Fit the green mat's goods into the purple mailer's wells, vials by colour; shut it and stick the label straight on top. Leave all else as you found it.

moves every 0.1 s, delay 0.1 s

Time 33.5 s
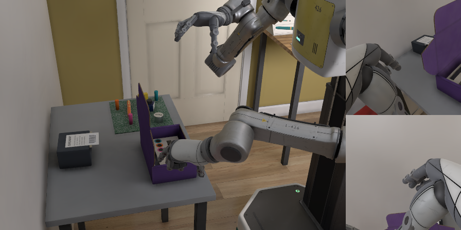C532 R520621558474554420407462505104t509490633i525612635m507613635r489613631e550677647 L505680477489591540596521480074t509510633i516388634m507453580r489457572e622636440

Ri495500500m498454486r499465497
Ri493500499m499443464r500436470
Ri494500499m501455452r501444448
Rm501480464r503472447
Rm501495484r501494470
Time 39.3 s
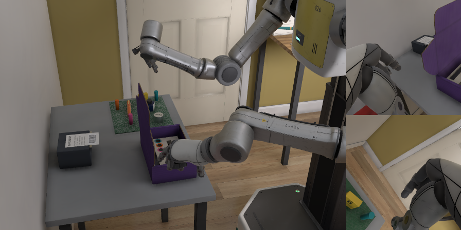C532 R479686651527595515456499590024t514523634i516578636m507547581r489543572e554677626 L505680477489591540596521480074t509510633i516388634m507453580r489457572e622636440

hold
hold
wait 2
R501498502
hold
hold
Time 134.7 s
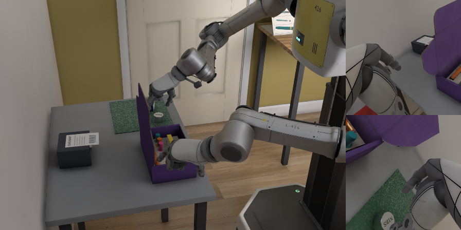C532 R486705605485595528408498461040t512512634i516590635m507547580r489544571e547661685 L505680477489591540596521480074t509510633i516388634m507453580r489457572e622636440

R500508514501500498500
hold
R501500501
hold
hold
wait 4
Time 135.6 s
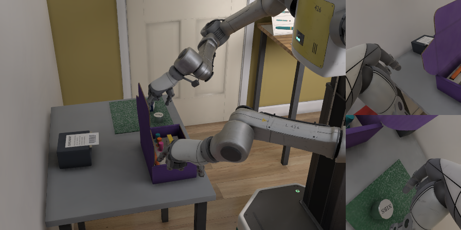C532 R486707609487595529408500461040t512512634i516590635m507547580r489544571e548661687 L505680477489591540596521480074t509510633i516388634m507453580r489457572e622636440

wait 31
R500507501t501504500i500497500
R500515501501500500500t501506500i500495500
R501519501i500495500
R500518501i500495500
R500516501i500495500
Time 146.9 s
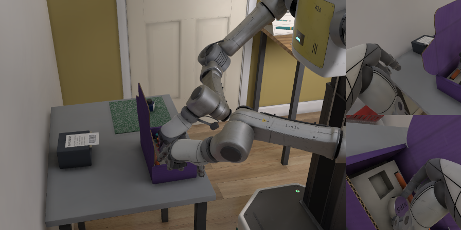C532 R496715540483595526416500446021t514523634i517573635m507549568r489547560e542666629 L505680477489591540596521480074t509510633i516388634m507453580r489457572e622636440

Rt500511498i501490498
R501500501t500505499i500496499
Rt500499500i500501500
R501500502
R501500502
Rt500499500i500501500
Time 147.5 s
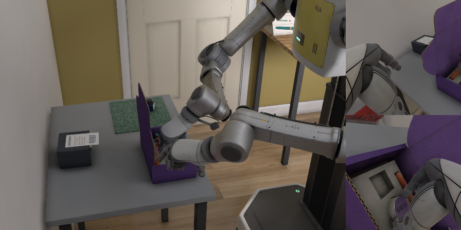C532 R496715540483595526416500445024t514521634i516574635m507549568r489547560e542666629 L505680477489591540596521480074t509510633i516388634m507453580r489457572e622636440

Rt499498500i500503500
Rt499494500i500509500m500499502r500499502
Rt499496500i500511500m500498507r500497506
Rt500498500i500511500m500498508r500497507
Rt500501500i500509500m500499508r500498507
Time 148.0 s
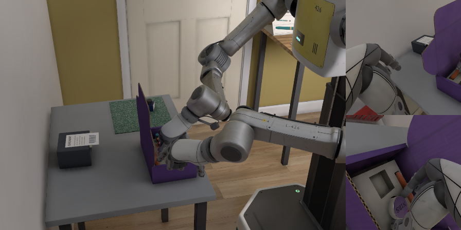C532 R496715540483595526416500446031t513517634i517580635m507547573r489545564e542667629 L505680477489591540596521480074t509510633i516388634m507453580r489457572e622636440

R500499501t500502500i500507501m500500505r500499505 Lt501496501i500507502
R500493501 Lt501493501i500510502
R500487502m500500502r500500502 Lt502491501i500512501
R500480507500500501500i500497500m500500501 Lt502490500i500511500
R498476515499501502500i500495500e491493513 Lt502490500i500509500
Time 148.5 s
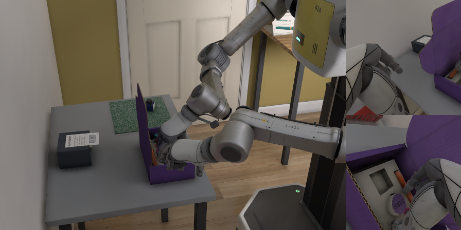C532 R496713540483595526416500446033t513518634i516588636m507547579r489543570e541666629 L505680477489591540596520480061t510503634i517398636m507453580r489457572e622636440

R495477529498502503500 Lt502491500i500509500
R492480542497503505500 Lt502491500i500510500
R491485549497503505500i500499500 Lt502490500i500510500
R490490551498504504500e501499545 Lt502490500i500510500
R489494552499504504500e502497544 Lt502491500i500505500
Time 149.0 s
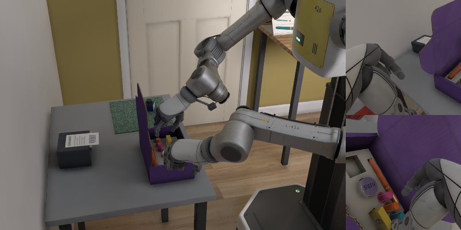C532 R492701559477595522414491449030t513519634i517583636m507547580r489543571e539665651 L505680477489591540596521480035t513486634i517416636m507453580r489457572e622636440

R489495551499504503500e504497543 Lt501497500
R490497551500505502500e506497541 Lt500494499i501512498m500500499r500500499
R489497552500505501500e507495539 Lt500502500i500503500m499500500
R489498552501505500500e508493538 Lt500499500
R489498551501506499500e507491535 Li499497500m500500501
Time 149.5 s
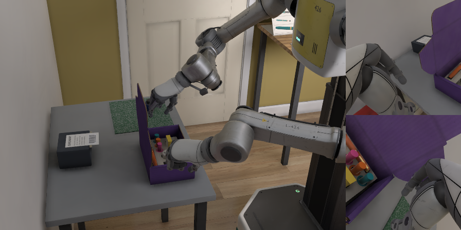C532 R486700584474594523411487456030t513519634i517583636m507547580r489543571e542664670 L505680477489591540596521480023t514478634i517426635m507453579r489457571e622636440

R488498551501506498500e507490533 Lt500497500i499498500r500500501
R488500551501506497500e508489532
R488500551502507496500e507487529
R488501551502507496500e506486526
R488501549502507495500e506486524
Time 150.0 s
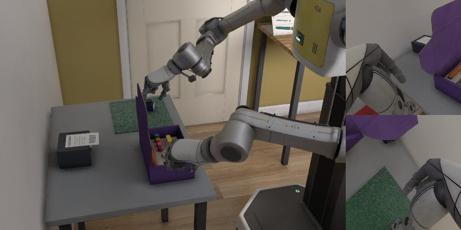C532 R479700614483594528406492467030t513519634i517583636m507547580r489543571e547656692 L505680477489591540596521480024t514477634i516422636m507453580r489457572e622636440

R489503545502507495500e505488519
R492505535502506496500e504491514
R495506524
R498504512501501499500
hold
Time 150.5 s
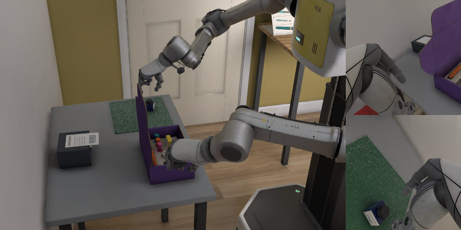C532 R475702632492595531403500475030t513519634i517583636m507547580r489543571e550652699 L505680477489591540596520480023t514477634i516422636m507453580r489457572e622636440

R501499501
hold
R501501500t500501500i500498500
R501507500t501504500i500494500
R502514500
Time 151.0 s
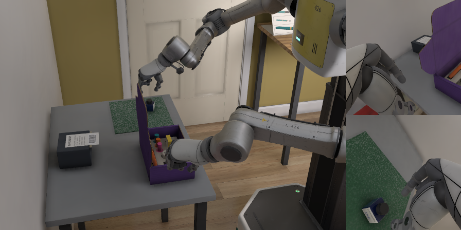C532 R475704633492594532403500476028t514520634i517581636m507547580r489543571e550653699 L505680477489591540596521480023t514477634i516422636m507453580r489457572e622636440

R502518500t501504500i500494500
R501519500499501501500t501503500i500494500
R501517500t501503500i500494500
R501514500500500500500t501503500i500494499
R501508501t501504500i500494499
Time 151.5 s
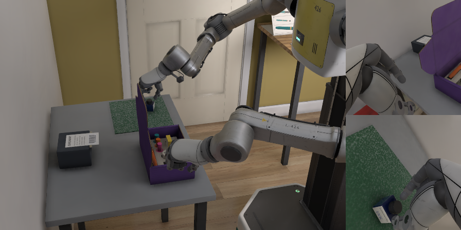C532 R475713632492595531403500476018t514525634i517571636m507547580r489543571e552658697 L505680477489591540596520480023t514477634i516422636m507453580r489457572e622636440

Ri500495500
Rt501504500
Rt501504500i500502500
hold
Rt500501500i500496499
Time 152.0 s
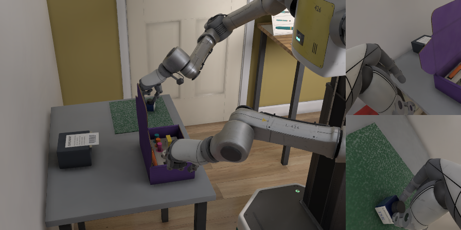C532 R475714632492595532403500476012t515530634i517569635m507547580r489543571e553658697 L505680477489591540596521480023t514477634i516422636m507453580r489457572e622636440

Rt500505499i501490498m500500498r500500499
Rt501510497i502486496m500500496r500500497
Rt501512497i502487497
Rt501513497m500500497r500500497
R501497500t501513497m500500497r500500497
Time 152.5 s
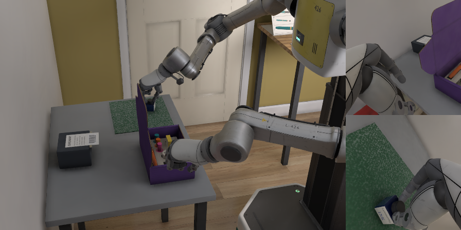C532 R475714632492595532403500476009t515530634i517565635m507547576r489543568e553658697 L505680477489591540596520480023t514477634i516422636m507453580r489457572e622636440

R503487495500499501500t501513496m500500497r500500497
R504476487499498501500t501512497m500500497r500500497
R508471473499497502500t501512497m500500497r500501497e487495489
R511472460499495502500t501512497m500500497r500501497e484498480
R513476452499494502500t501512497m500500497r500501497e483503473
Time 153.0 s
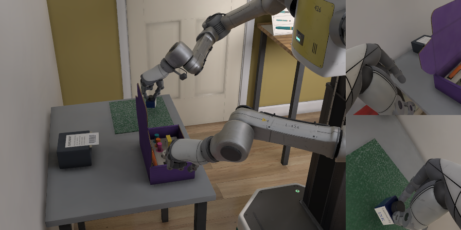C532 R478703621488595530404497471009t515531634i517566636m507547571r489544563e548656693 L505680477489591540596520480023t514477634i516422636m507453580r489457572e622636440

R513481450499494502500e483505468
R514485449499494502500t501512497m500501498r500501498e484507464
R514487448499495502500e485506461
R514489448499495501500e486505459
R514490448499495500500e487504458
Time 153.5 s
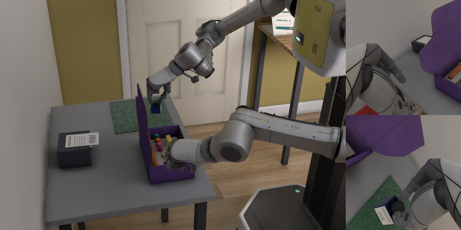C532 R485695593482595527408493462010t515531634i517566636m507548568r489546560e540659675 L505680477489591540596520480023t514477634i516422636m507453580r489457572e622636440

R514492448500495500500e488504456
R513494448500495500500e489502455
R513495447499495500500e491500454
R514495447499495499500
R514497448500495499500
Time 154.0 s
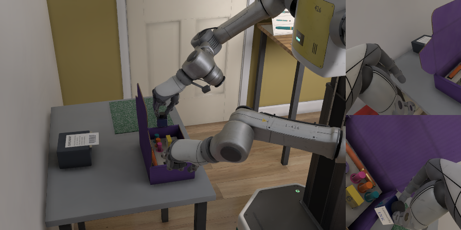C532 R491693564481595525411494454010t515531634i517566636m507548568r489546560e535660650 L505680477489591540596520480023t514477634i516422636m507453580r489457572e622636440

R513499448500496498500
R513502448500496498500e500495451
R513506448500496498500e502493452
R511511451500496498500
R510517457501496498500
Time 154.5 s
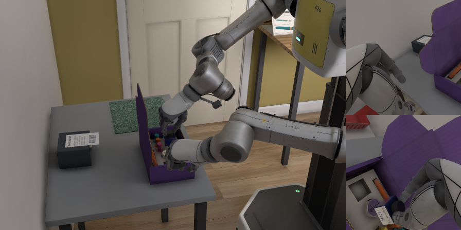C532 R497695538482595526414498448010t515531634i517566636m507548568r489546560e536659629 L505680477489591540596520480023t514477634i516422636m507453580r489457572e622636440

R506520470
R502519485499499500500
R501512496
R501504501
R500500502
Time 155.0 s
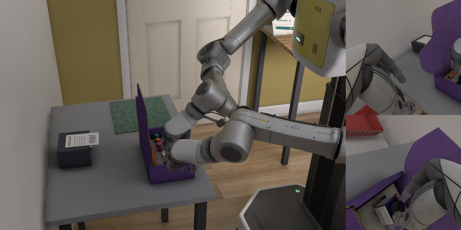C532 R499704527483595526416500446010t515531634i517566636m507548568r489546560e540659616 L505680477489591540596520480023t514477634i516422636m507453580r489457572e622636440

hold
hold
R497499500498501501500
R494499499497501501500
R495498500
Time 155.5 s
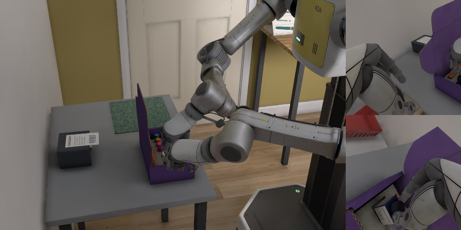C532 R498704526483596524416498446010t515531634i517566636m507548568r489546560e540660616 L505680477489591540596521480023t514477634i516422636m507453580r489457572e622636440

hold
hold
hold
R502502501499500501500
R502504501
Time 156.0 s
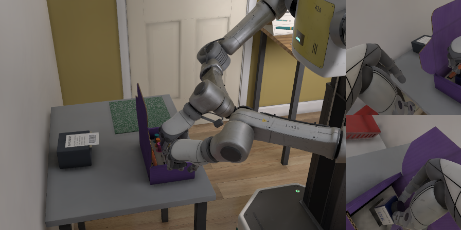C532 R497704526482596523416498446010t515531634i517566636m507548568r489546560e540660616 L505680477489591540596521480023t514477634i516422636m507453580r489457572e622636440

R502504501
R502503501
R501505501
R501507501
R501508501
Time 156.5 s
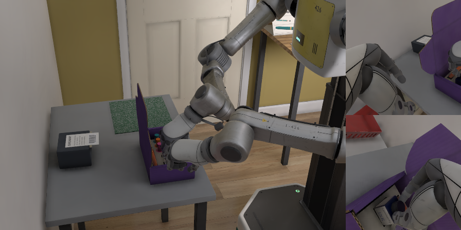C532 R498707526482596523416497447009t515531634i517566636m507548568r489546560e541661617 L505680477489591540596521480023t514477634i516422636m507453580r489457572e622636440

R501510502t502510497i502487495m500501499r500501500e501501498
R501511502e501501499
Rt501510497
Rt501510498
Rt500510499
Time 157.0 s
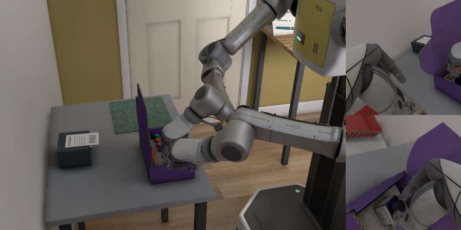C532 R497707526482596523416497446009t516532632i517567635m507549567r489546560e541660616 L506680477489591540596521480023t514477634i516422636m507453580r489457572e622636440

Rt500509499
R502508502t500510499
R501496501t501512497i501488497
R501492502t501513497i501489497
R501492502t501513496
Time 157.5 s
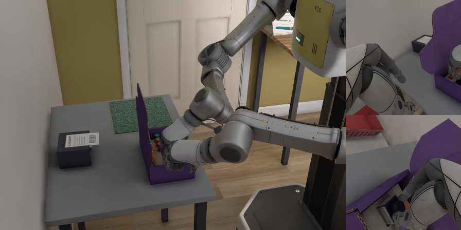C532 R498709526482596523416497446010t515531634i517566635m507549567r489546560e541661617 L505680477489591540596520480023t514477634i516422636m507453580r489457572e622636440

R500494501t501512496i502488496
R500495501t501512496
Rt501512497
Rt501512497
Rt501512497
Rt501513497
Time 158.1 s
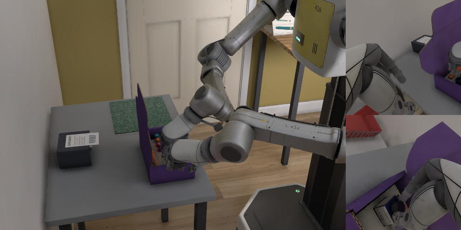C532 R497707526482596523416497446010t515531634i517566635m507549567r489546560e541661617 L505680477489591540596521480023t514477634i516422636m507453580r489457572e622636440

Rt501513497
R502498502500499502500t501513497
R503498502500497503500t501513497
R502499502t501512497
R501501501t501512497
R501503501t501513497
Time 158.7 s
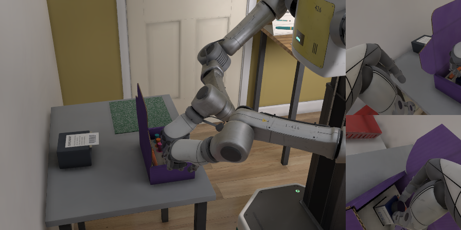C532 R498707527479595522417495444010t515531634i517566635m507549567r489546560e541661618 L505680477489591540596521480023t514477634i516422636m507453580r489457572e622636440

R501504501t501513497
R501504501t501513496
R501504501t501513496
R501503501t501513496
R501503501t501512497
